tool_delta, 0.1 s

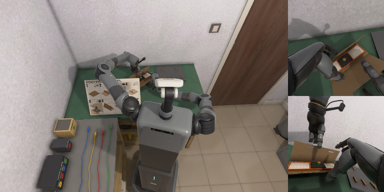R 27 1083 1056, -45 64 62, 1 -69 73, 70, tips 17 -12 122, 29 104 124, 6 44 75, -13 40 67. L -69 1069 1097, 33 93 -16, 48 -31 -82, 48, tips 17 -2 124, 27 -89 125, 6 -44 75, -13 -40 67. Base. Camera 2026, -1 79 61, 100 2 0

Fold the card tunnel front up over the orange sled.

R495496500500500500501t500500500i500502500m500500500r500500500 L502505502500500500501t500499499i500500499m500500500r500500500 B500500500
